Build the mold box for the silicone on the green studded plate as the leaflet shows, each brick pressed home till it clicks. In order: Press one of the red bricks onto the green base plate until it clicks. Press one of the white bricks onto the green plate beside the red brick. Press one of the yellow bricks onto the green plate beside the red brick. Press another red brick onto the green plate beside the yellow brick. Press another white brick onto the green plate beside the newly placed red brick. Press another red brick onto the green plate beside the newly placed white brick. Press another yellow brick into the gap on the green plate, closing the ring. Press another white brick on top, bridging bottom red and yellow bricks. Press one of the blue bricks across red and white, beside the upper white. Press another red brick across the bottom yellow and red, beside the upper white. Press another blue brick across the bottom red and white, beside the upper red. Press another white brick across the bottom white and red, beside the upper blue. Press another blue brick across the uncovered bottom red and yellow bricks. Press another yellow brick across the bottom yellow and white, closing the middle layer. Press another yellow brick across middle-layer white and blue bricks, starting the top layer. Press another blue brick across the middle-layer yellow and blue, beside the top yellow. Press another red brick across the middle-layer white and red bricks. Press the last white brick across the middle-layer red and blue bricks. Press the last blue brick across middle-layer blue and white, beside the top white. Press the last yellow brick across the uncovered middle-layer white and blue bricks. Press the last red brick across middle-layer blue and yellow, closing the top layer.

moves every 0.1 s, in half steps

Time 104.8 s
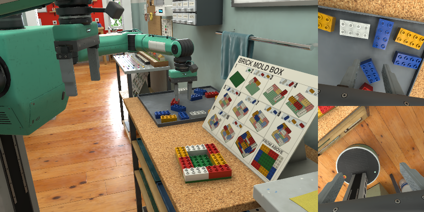C520 R459539396500600500481500402110e411502319 L524595540500600500403500477045e464540612

L510498616500496498500
L510498616500496498500
L508498615500496500500
L509500614502496500500
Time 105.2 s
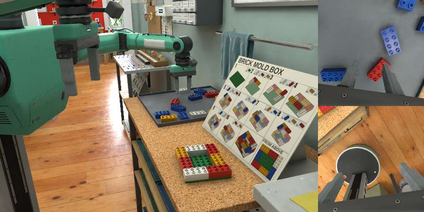C520 R459539396500600500481500402110e411502319 L526595564500600500403500474045e451539620

L511502614502494500500
L511504614
L508506615500496500500
L508508609500496498500
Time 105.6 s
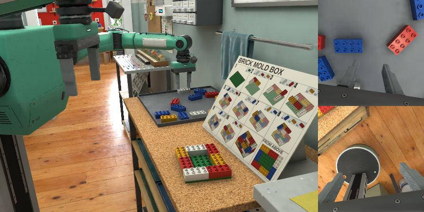C520 R459539396500600500481500402110e411502319 L528596589499600500404499471045e442538624

L508508601500496498500
L507508588500496498500
L506508574502496500500
L506508559502496500500
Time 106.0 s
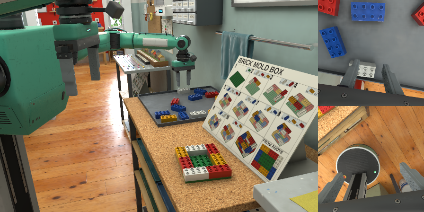C520 R459539396500600500481500402110e411502319 L530598608500600500405500469045e439538625

L503506546
L501504531500496498500
L500502518
hold
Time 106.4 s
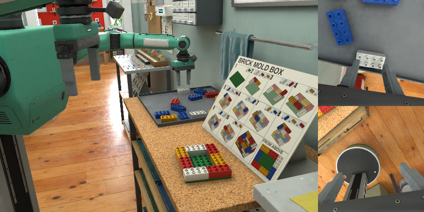C520 R459539396500600500481500402110e411502319 L531600616500600500406500466045e438538626

L498498501
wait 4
L499496498
L499496496
hold
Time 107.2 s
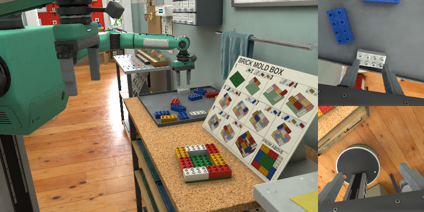C520 R459539396500600500481500402110e411502319 L531600616500600500406500466045e438538626

hold
hold
L499500498500500500532
L498502500500502500500
L498502500
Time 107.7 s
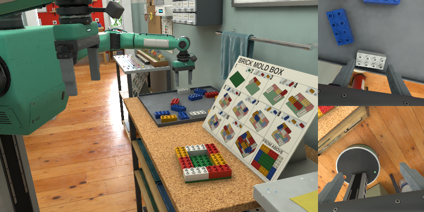C520 R459539396500600500481500402110e411502319 L531601616500600500406500467072e438539625

L498502500
L498508500
L498516500
L498524500
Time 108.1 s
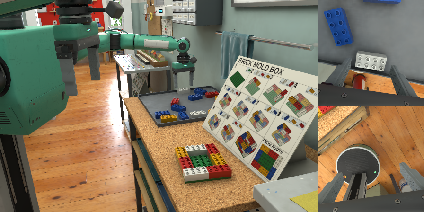C520 R459539396500600500481500402110e411502319 L531602616500600500406500467077e439539625

L499526498e509498498
L499522498
L499514498
L496508499
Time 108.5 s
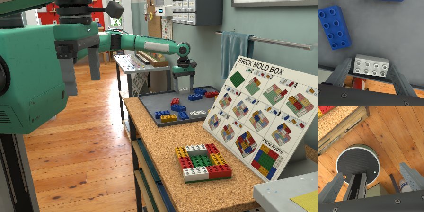C520 R459539396500600500481500402110e411502319 L531608616500600500406500467077e439539625

hold
hold
hold
L499498498500500500460
L499498498500500500460
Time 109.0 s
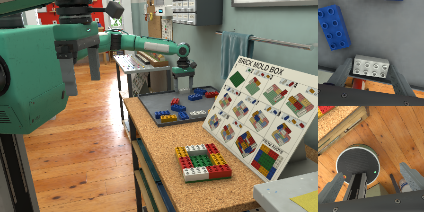C520 R459539396500600500481500402110e411502319 L531608616500600500406500467063e439539625

L498498500500500500460
L498498500500500500490
L498486500500500500490
L499468498500500500490
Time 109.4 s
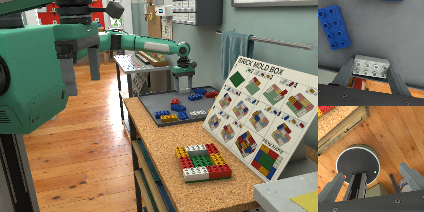C520 R459539396500600500481500402110e411502319 L531607616500600500406500467063e439539625

L499452496
L499444489502498500500
L499446473502494500500
L499456454500490500500
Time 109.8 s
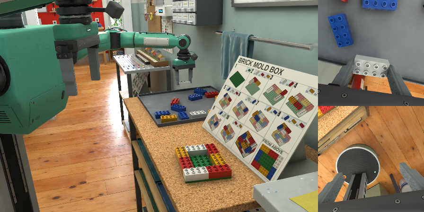C520 R459539396500600500481500402110e411502319 L531597612500600500407500464063e439538625

L502468433500486500500
L503476414500482500500
L502482400500478500500
L500486393500478500500e536498486
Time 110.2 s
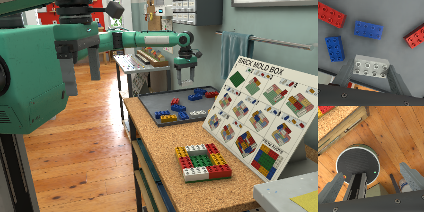C520 R459539396500600500481500402110e411502319 L532592594500600501413500451063e443538624

L501488389500478500500e544498482
L503486387500478500500e549498477
L503486387498478500500
L501484387498478500500
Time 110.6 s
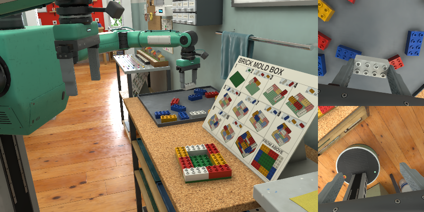C520 R459539396500600500481500402110e411502319 L533590573500600501420501440063e452538619

L501484387500478500500
L503484387500478500500
L503484389500478500500e567498453
L501484389500480500500e564494452
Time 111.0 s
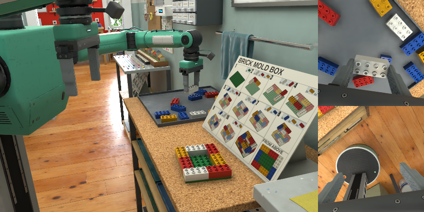C520 R459539396500600500481500402110e411502319 L534587547500600501432501426063e465538611

L503482389500480500500e565498446
L503484389498478500500e567500438
L503484389500478500500e566498434
L503484389500478500500e565496428
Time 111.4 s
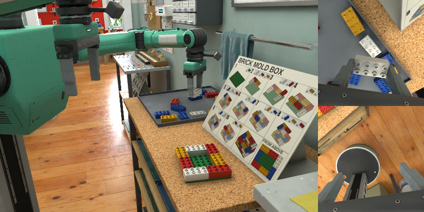C520 R459539396500600500481500402110e411502319 L535584523500600501445501417063e478537599

L503484387500478500500e562496425
L503486387498478500500e559494422
L503488389498478500500
L501488389500478498500
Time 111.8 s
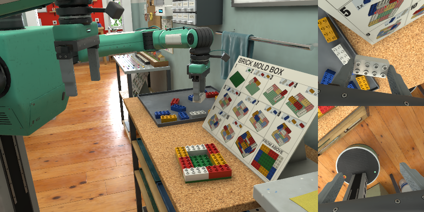C520 R459539396500600500481500402110e411502319 L536582500499600500459500409063e491536583

L503488389500478498500
L503490389500478498500
L503494389498478500500e536494406
L503494389498480500500e533494399
